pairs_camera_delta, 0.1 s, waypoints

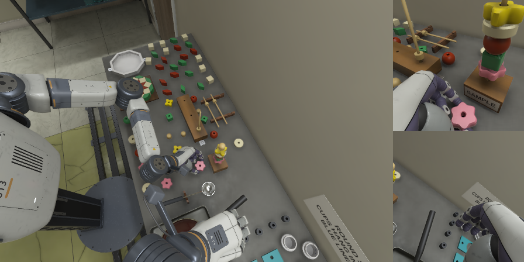R 44 221 442, 1 45 89, 93 -34 16, 70, tips 15 5 124, 21 89 126, 4 90 126, -12 90 121, -28 92 108. L 11 136 776, 52 53 67, -33 85 -42, 23, tips 15 -19 124, 16 -70 125, 7 -43 72, -10 -40 63, -21 -40 57. Camera 773, -1 -45 -89

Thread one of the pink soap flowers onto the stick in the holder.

R: position x=+1 y=-1 z=+0 grip=-1 thumb thumb_x=+0 thumb_y=+0 thumb_z=+1 index index_x=+0 index_y=+0 index_z=+0 middle middle_x=+0 middle_y=+0 middle_z=+0 ring ring_x=+0 ring_y=+0 ring_z=+0 little little_x=+0 little_y=+0 little_z=+0 | L: position x=-2 y=-37 z=-42 rotation rx=+0.1 ry=+3.5 rz=+6.7 grip=-15 thumb thumb_x=+0 thumb_y=-7 thumb_z=-1 index index_x=+0 index_y=+5 index_z=-1 middle middle_x=+0 middle_y=+0 middle_z=-2 ring ring_x=+0 ring_y=+0 ring_z=-2 little little_x=+0 little_y=+0 little_z=-2
